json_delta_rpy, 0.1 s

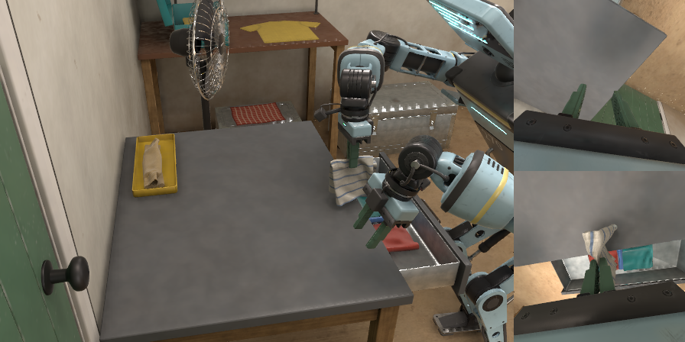R 569 31 898, -1 8 -100, 1 -100 -8, 4. L 632 305 891, 37 -12 -92, -17 96 -20, 45. Base. Camera 982 1066 1554, -13 -84 -53, -99 17 -2

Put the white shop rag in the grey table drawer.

{"right": {"position": {"x": -16.6, "y": 4.9, "z": 0.4}, "rotation": {"roll": 0.6, "pitch": 0.2, "yaw": -0.3}}}
